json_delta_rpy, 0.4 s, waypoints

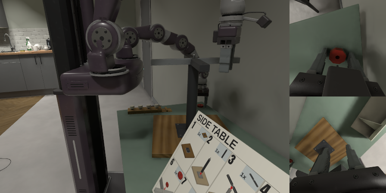R 444 -173 375, -1 0 -100, -50 -87 0, 43. L 508 410 14, 1 0 -100, 99 -16 1, 56. Base. Camera 231 -772 478, -9 94 -32, 100 8 -4

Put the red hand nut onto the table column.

{"right": {"position": {"x": 0.0, "y": -0.1, "z": 0.0}, "rotation": {"roll": 0.1, "pitch": 0.0, "yaw": 0.0}}, "left": {"position": {"x": -0.5, "y": -0.1, "z": -0.3}, "grip": 0.37}, "base": {"forward": -0.1, "left": 0.0, "turn_left": 0.0}}
